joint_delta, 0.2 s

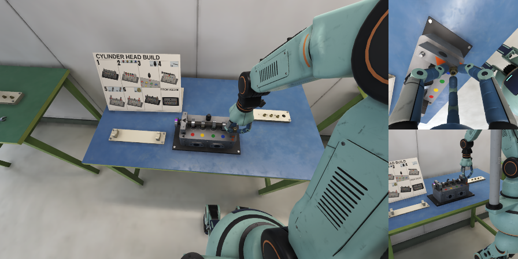R joints -10 16 123 -3 35 -170, 377 64 159, -1 -1 -100, -100 -3 1, 21, tips 0 -19 147, 16 10 147, -16 9 146. Torso joints 283. Base. Camera 38 215 736, 49 3 -87, 7 -100 0

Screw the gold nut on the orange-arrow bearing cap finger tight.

R501500500501499501498t500502500i498499500m502499500
